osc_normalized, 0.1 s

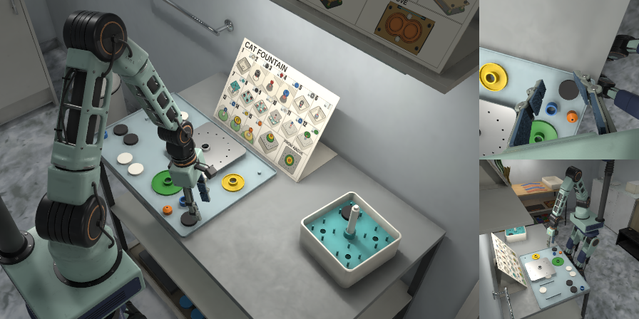R 387 63 73, 9 -14 -99, -87 -50 -1, 59. Base. Camera -137 -694 1205, 46 52 -72, 74 -67 -1

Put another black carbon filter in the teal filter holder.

[-0.058, 0.039, -0.019, 0.000, 0.002, -0.017, 0.14, 0.000, 0.000, 0.000]
